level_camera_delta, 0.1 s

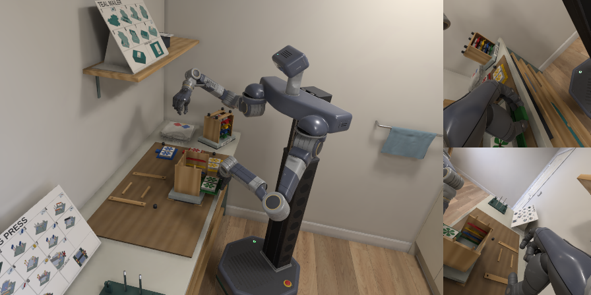R -143 667 1535, -7 97 -25, -29 -26 -92, 32, tips 16 15 109, 15 80 109, 6 44 74, -10 40 66, -22 39 59. L 97 947 1326, -22 97 8, -19 3 -98, 24, tips 16 -26 124, 24 -64 126, 7 -65 125, -10 -43 55, -22 -42 51. Base. Camera 1024, 5 48 88, 100 -9 0

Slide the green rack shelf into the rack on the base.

R500500500500500500501t500499500i500500500m500500500r500500500l500500500 L492501502501500499485t505462483i496522492m499518492r500500500l500500500 B500500500
